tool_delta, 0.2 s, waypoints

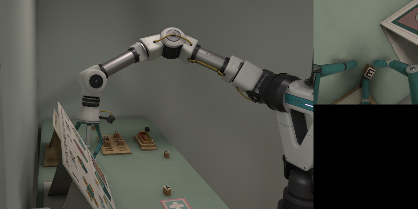R -213 511 1038, -5 98 -18, -71 -16 -68, 40, tips 0 -26 199, 23 13 200, -23 13 200. Base. Camera 1331, 2 26 97, 100 -8 0

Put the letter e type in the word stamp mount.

R501500500500500499487t500508500i492496500m508496500 B500500500
